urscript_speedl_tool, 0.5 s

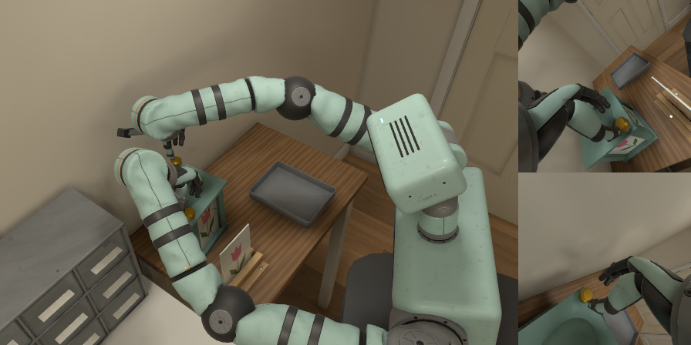R -201 755 801, 0 100 0, 17 0 98, 36, tips 13 15 105, 20 63 105, 5 64 105. L -152 755 639, 0 100 0, -44 0 -90, 36, tips 13 -15 105, 20 -64 105, 5 -64 105. Base. Camera 990, 0 72 69, 100 0 0

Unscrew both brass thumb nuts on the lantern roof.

speedl(in_tool([0.005, -0.005, 0.061, 0.02, -0.01, 0.00]), a=5) # right
rq_move(141) # right
set_thumb([0.000, 0.000, 0.000]) # right
set_index([0.000, 0.000, 0.000]) # right
set_middle([0.000, 0.000, 0.000]) # right
speedl(in_tool([-0.001, 0.007, 0.061, 0.00, 0.00, -0.02]), a=5) # left
rq_move(141) # left
set_thumb([0.000, 0.000, 0.000]) # left
set_index([0.000, 0.000, 0.000]) # left
set_middle([0.000, 0.000, 0.000]) # left
set_base([0.000, 0.000, 0.000])
